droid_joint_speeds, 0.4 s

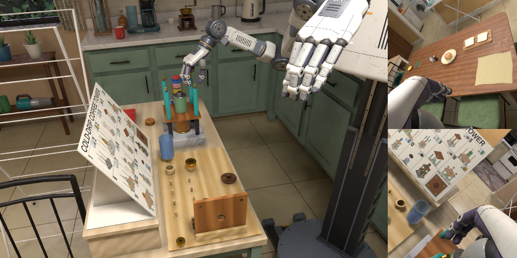R joints -31 29 62 118 58 -80 -16, 282 -576 304, 4 -1 -100, 97 -23 4, 33, tips 15 23 124, 23 71 126, 6 72 125, -10 41 62, -22 39 56. L joints 99 29 -74 108 67 -98 74, 539 57 562, 0 0 -100, -100 0 0, 96, tips 15 12 123, 21 -106 124, 4 -106 125, -13 -107 122, -28 -104 102. Torso joints 870. Base. Camera 999 305 773, -53 -67 -52, -76 64 -5

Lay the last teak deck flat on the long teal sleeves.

[0.40, 0.27, -0.44, 0.18, -0.35, -0.24, 1.02, 0.19, 0.000, -0.027, 0.001, 0.000, 0.028, 0.000, 0.000, 0.027, 0.000, 0.000, 0.000, 0.006, 0.000, 0.001, 0.006, 0.00, 0.00, 0.00, 0.00, 0.00, 0.00, 0.00, 0.00, 0.000, 0.000, 0.000, 0.000, 0.000, 0.000, 0.000, 0.000, 0.000, 0.000, 0.000, 0.000, 0.000, 0.000, 0.000, 0.000, 0.000, 0.000, 0.000]
